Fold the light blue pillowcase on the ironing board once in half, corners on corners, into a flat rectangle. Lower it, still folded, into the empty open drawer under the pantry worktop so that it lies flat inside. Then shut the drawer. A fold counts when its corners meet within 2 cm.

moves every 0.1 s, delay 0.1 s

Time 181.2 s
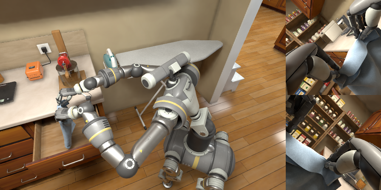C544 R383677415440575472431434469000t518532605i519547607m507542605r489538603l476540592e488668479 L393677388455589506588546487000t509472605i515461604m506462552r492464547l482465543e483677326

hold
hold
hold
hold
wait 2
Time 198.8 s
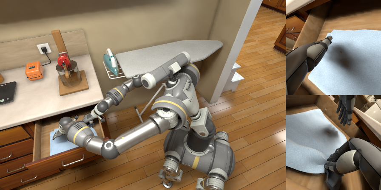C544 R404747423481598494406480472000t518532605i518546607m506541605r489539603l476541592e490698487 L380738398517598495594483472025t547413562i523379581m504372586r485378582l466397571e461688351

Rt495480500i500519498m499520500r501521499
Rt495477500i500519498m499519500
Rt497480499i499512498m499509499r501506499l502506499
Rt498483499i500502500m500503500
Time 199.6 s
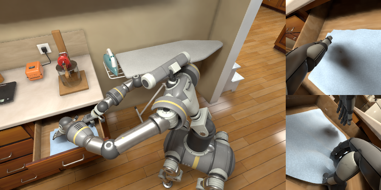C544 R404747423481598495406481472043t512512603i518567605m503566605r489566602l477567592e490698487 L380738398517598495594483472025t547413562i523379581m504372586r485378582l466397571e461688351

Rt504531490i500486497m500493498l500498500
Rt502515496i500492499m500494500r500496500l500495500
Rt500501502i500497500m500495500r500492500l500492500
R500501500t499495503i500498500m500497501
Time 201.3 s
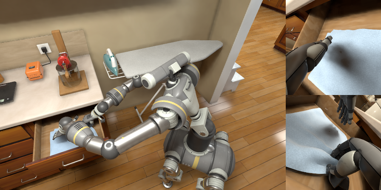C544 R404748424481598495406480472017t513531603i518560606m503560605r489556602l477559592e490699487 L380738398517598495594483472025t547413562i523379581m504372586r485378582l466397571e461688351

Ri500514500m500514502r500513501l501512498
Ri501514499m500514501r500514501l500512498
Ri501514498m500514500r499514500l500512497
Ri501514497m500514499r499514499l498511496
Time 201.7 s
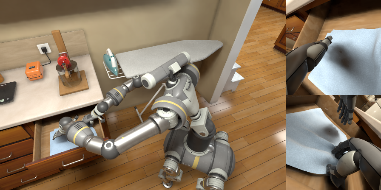C544 R404748423481598495406480472035t513531603i518579606m503578608r490573605l478574591e490699487 L380738398517598495594483472025t547413562i523379581m504372586r485378582l466397571e461688351

Ri501513496m500514498r499514498l498511496
Ri501513495m500514497r499514497l497511495
Ri500511495m500514496r499514496
Rm500512496r499513495l498507496
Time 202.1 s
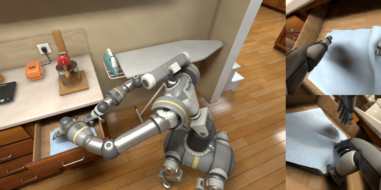C544 R404748423481598495406481472051t513531603i519594602m503594606r489590602l475588586e490699487 L380738398517598495594483472025t547413562i523379581m504372586r485378582l466397571e461688351

Rr500510496
Rm500504498l499504498
Ri500501500
hold
Ri500501500
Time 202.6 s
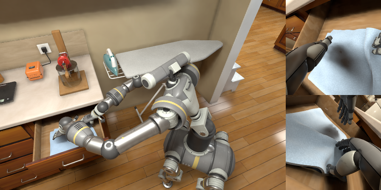C544 R404748423481598495406480472058t513531603i519600599m503603603r489602598l474593582e490699487 L380738398517598495594483472025t547413562i523379581m504372586r485378582l466397571e461688351

Rt500478502i500486506m500477504r500483504l502490506
R500502500t500465500i499475506m500464501r501476505l503485508
R500501500t500460499m500472501
Rt500462497i499487501m500490499r501489501
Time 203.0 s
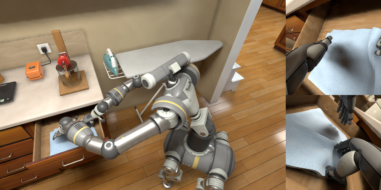C544 R403747423481598495406480472051t513523604i518588605m503584606r489588602l476584588e490698487 L380738398517598495594483472025t547413562i523379581m504372586r485378582l466397571e461688351

R500504501t501470495m500502500r500495500
R500505501t501478495
R500504501t501489498i500499500m500499500r500501499l499501500
Rt501516503i500494500m500496500r500498500l500498500
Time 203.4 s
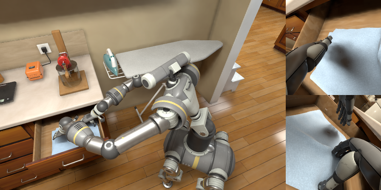C544 R403747423482598495406481472072t512491602i517575605m503574605r489576603l477575592e490698487 L380738398517598495594482472025t547413562i523379581m504372586r485378582l466397571e461688351

R500502501t501534503i500488500m500492500r500495500l500495500
R500502501t502545499i500483499m500491499r500493500
R499502500m500492499r500493500l500496500
R499500500t501517496i500490498m500491499r500492500l500495500
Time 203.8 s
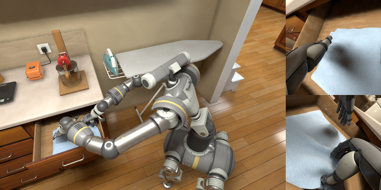C544 R404747424482598495406481472040t513514605i517564605m503568605r489572602l477571592e490698487 L380738398517598495594483472025t547413562i523379581m504372586r485378582l466397571e461688351

R500498500t500503499i500493499m500489500r500490500l500492500
R500498500t499496501i500496500r500489500l500490500
Rt499494502i500499501r500488500l500489500
R500500500i500500501m500497501r500489500l500489500
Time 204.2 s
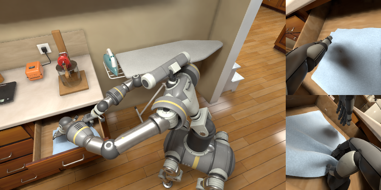C544 R404746423481598495406481472013t514529602i517554604m503556604r489561602l477563592e490698488 L380738398517598495594483472025t547413562i523379581m504372586r485378582l466397571e461688351

Rt499496501r500492500l500492500
Ri500499500m500498501r500495500l500494500
Rm500498500r500496500
Rt500499501l500498500
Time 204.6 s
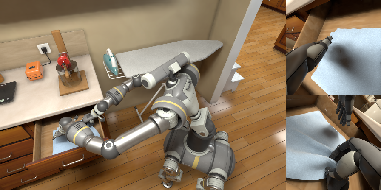C544 R404746423481598495406481472017t513524603i517554605m503553605r489550603l477552592e490698488 L380738398517598495594483472025t547413562i523379581m504372586r485378582l466397571e461688351

R500500500
Rm500499500l500499500
Ri500499500r500499500l500499500
R500503500t500496500i500504501m500505501r500505501l499505501
R500505500t500487500i500515501m500516501r500517501l498515502
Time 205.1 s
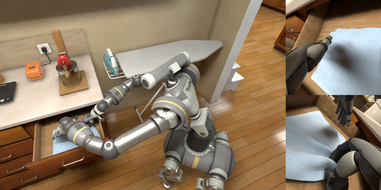C544 R404746424481598495406481472017t513523604i517553605m503551605r489548603l477549592e490697488 L380738398517598495594483472025t547413562i523379581m504372586r485378582l466397571e461688351

R500505500t500480500i500522500m500519500r500528500l498524500
Rt500480500i500519499m500520499l500520499
Rt500482499i500511499m500513499l500514497
Rt500484499r500506499l502507498
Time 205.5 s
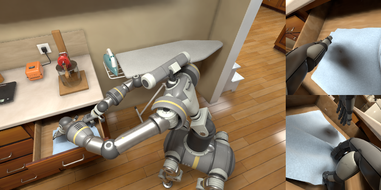C544 R404747423481598495406480472047t512511605i518572606m503570606r489571603l475571593e490698487 L380738398517598495594483472025t547413562i523379581m504372586r485378582l466397571e461688351

Rt501485498
R500503500t501486499l501503499
hold
hold
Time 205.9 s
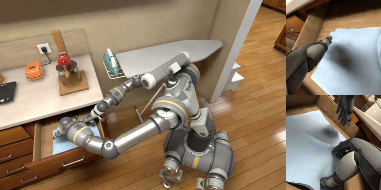C544 R403746423482598495406481472064t512500604i518576605m503577605r489577602l477578591e490698487 L380738398517598495594483472025t547413562i523379581m504372586r485378582l466397571e461688351

Rt501494499
Rt501496499
Rt501503500i500497500m500499500r500498500l500498501
Rt501512501i500493500m500497500r500494500l500495501
Rt501518501i500490500m500495500r500493500l500494501
R500503501t501515501i500493500r500493500l500494500
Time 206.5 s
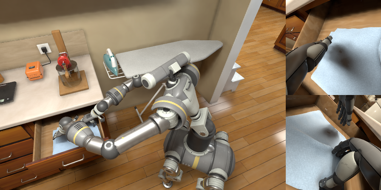C544 R404746423482598495406481472064t512498604i517573605m503576605r489575602l477576591e490698487 L380738398517598495594483472025t547413562i523379581m504372586r485378582l466397571e461688351

Rt501509500m500496500r500494500l500495500
Ri500497500m500495500r500493500l500494500
Rm500495500r500493500l500494500
Rt500501500i500497500m500496500r500494500l500495500
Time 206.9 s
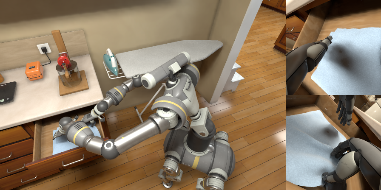C544 R404747424482598495406481472044t513511605i517566605m503569605r489566602l477567592e490698487 L380738398517598495594483472025t547413562i523379581m504372586r485378582l466397571e461688351

Rm500497500r500496500l500496500 L500501501
R499503500r500497500l500497500 L497501508499502500500
Ri500499500m500498500r500498500l500497500 L494501517498504500500
Ri500499500r500498500 L492503526496505500500
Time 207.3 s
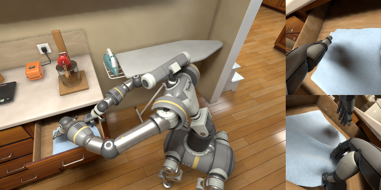C544 R404747424482598495406481472041t513511605i517564605m503566605r489561602l477562592e490698487 L379738399517598494594483471025t547413562i523379581m504372586r485378582l466397571e460688352

R500503500l500498500 L490506532495506500500
Ri500499500m500499500 L489513534496507500500
Rm500499500r500499500 L490520532496507500500
Rt500501500i500499500l500499500 L493524520497504500500
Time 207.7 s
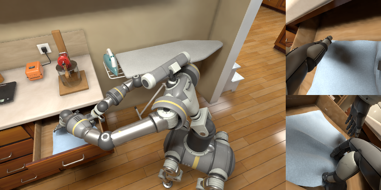C544 R404747423482598495406481472040t513512605i517563605m503565605r489559602l477560592e490698487 L375741412516598487591480464025t547413562i523379581m504372586r485378582l466397571e454690365

Rm500499500r500499500 L497522507
L499514499
R499503500i500499500r500499500 L498505498
Rt500502500m500499500l500499500 L496501497
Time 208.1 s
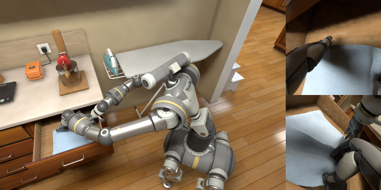C544 R404747423482598495406481472039t513512604i517562605m503564605r489558602l477559592e490698487 L373749417515598484590480461025t547413562i523379581m504371585r485378582l466397571e453694372

L494502495
L492501493
Rr500499500 L491501491
Ri500504500m500502500r500507500l500509500 L490501491
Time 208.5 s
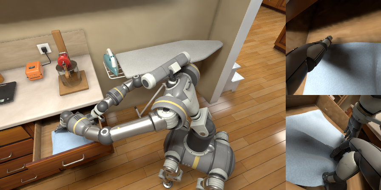C544 R404747423482598495406481472038t512512604i517561605m503563605r489557602l477559592e490698487 L371749415515598484590480461025t547413562i523379581m504371585r485378582l466397571e452694373

Rt500498500i500507500m500506500r500512500l500512500 L489501491
Rt501494500i500510500m500509500r500513500l500514500 L490501491m499501502
Rt501489500i500511500m500511500r500513500l501510500 L491501491
Rt501486500i500510500m500509500r500510500l501507499 L492501493
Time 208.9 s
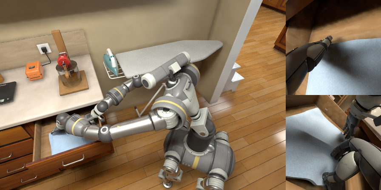C544 R404747423482598495406481472044t512512604i517567605m503568605r489567602l476570592e490698487 L367749411515598484590480461025t547413562i523379581m504371585r485378582l466397571e452694376

Rt501485499i500506500 L493501494
Rt501486499l500503499 L495501495
Rt501487498 L497501497m498501501
Rt501488499 L498494499
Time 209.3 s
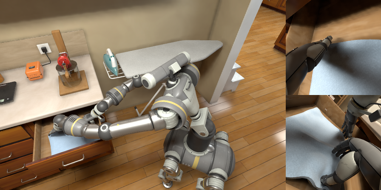C544 R403746423482598495406481472060t513504604i517577605m503576605r489577602l477577591e490698487 L364749408515598484590480461025t547413562i523379581m504371586r485378582l466397571e451694379

L500487499m498501501
L504482497e501489486
L509482495501499500500m501500499e503489477
Rt501494499 L514485489503496500500
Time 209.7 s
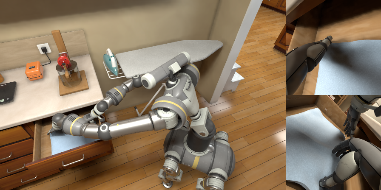C544 R403746423482598495406481472066t513498605i517577605m503577605r489577602l477578590e490698487 L365743407515598484590480461025t547413562i523379581m502372587r485378582l466397571e451690374

Rt500496499 L519488484504494500500m501499499
L521492482504494499500
Rt501497499 L521495482504494499500
Rt501498499 L518498484504495500500
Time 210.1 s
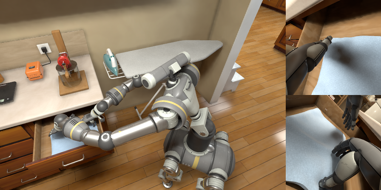C544 R404746423482598495406481472066t512498604i517577605m503577605r489577602l477578590e490698487 L374738400516598491593482468025t547413562i523379581m503371585r485378582l466397571e457689357

Rt501499499 L514499487503496500500
Rt501500500 L508500494
R500504501
Rt501501501 L500501500
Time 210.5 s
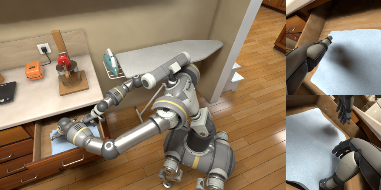C544 R404746423482598495406481472066t512498603i517577605m503577605r489577602l477578590e490698487 L379738396516599495594483472025t547413562i523379581m503371585r485378582l466397571e461689351

Rt501502501
hold
R500500501t501503500 L499501500
R500494501t501503500
R499490500t501503500
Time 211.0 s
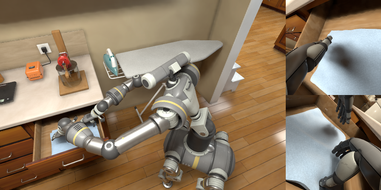C544 R404746423482598495406481472065t513500604i517577605m503577605r489577602l477578590e490698487 L379738396516598495594483472025t547413562i523379581m503371585r485378582l466397571e461689351

R500487500
R501486502501501497500t499500500
R500485504501502494500
R500486506502503491500
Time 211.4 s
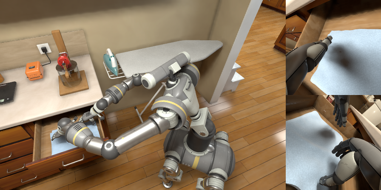C544 R404740424485599496405484473062t513502604i517577605m503577605r489577602l477578590e489694488 L379738396516599495594483472025t547413562i523379581m503371585r485378582l466397571e461689351

R501488507503503488500
R501492505502502491500
R501498502
hold
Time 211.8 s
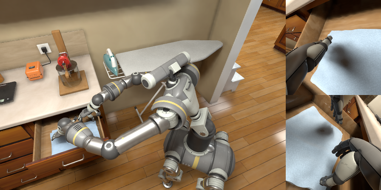C544 R405735426497600499403497476062t512502604i517577605m503577605r489577602l477578590e488690485 L379738396516599495594483472025t547413562i523379581m503371585r485378582l466397571e461689351

hold
Ri500504500m500505500r500506500l500505498
Ri500507499m500514499r500512498l500507497
Ri501513497r499513497l499504498
Ri502513497m501514498r498513496l497504498
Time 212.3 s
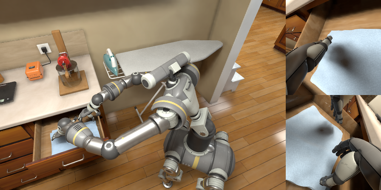C544 R405735427498600499403497476067t512502604i517580605m503582605r489582602l477582589e488690485 L379738396516598495594483472025t547413562i523379581m503371585r485378582l466397571e461689351

Ri502513496m501514497r498513496l497504498
Ri502513495m500514496r499513495l498504498
Ri501512494m500513495r499513494l499504498
Ri501512493m500512494r499512493l499504497
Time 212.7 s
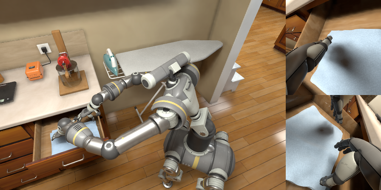C544 R405735427498600499403497476081t512502604i519596601m504600602r487599597l474586587e488690485 L379738396516598495594483472025t547413562i523379581m503371585r485378582l466397571e461689351

Ri501509493m500510495r499509495
Ri501509493m500507497r499506496l499504497
Ri501509492m500505498r500505497
Ri501507494m500504499r500504497
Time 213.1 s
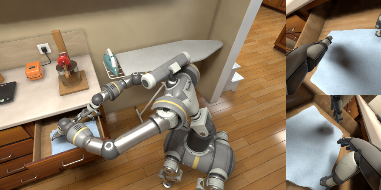C544 R405736427498600499403497476081t512501604i521609592m504613596r486611591l474588586e488690485 L379738396516598495594483472025t547413562i523379581m503371585r485378582l466397571e461689351

R500502500501500500500m500504498r500504498l499504497
R498509503504499500500m500504498r500503498
R495517506507499500500m500504497
R492522510510498501500m500504498l498504497
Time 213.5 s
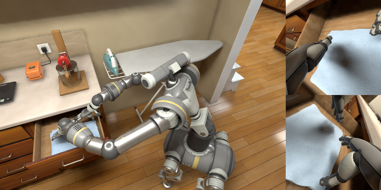C544 R404737427498600502403498476081t512501604i522616587m504618594r486617587l474590585e488690484 L379738396516599495594483472025t547413562i523379581m503371585r485378582l466397571e461689351

R490521514513497502500m500503498
R490516517512496503500m500503499
R492510516510496503500l499504497
R495504511l499504497
